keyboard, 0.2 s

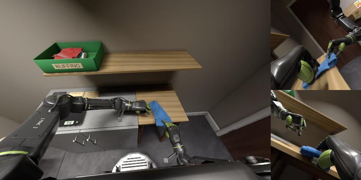R 193 622 246, -30 45 84, -4 -89 46, 1, tips 16 37 123, 16 60 125, 6 45 63, -10 43 56, -22 42 51. L 90 571 296, 66 75 -3, -75 66 5, 0, tips 21 -44 80, 18 -48 125, 6 -43 74, -10 -40 66, -22 -38 60. Base. Camera 1441, 0 74 67, 100 0 0

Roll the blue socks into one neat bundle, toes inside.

R> r4 k5 x1
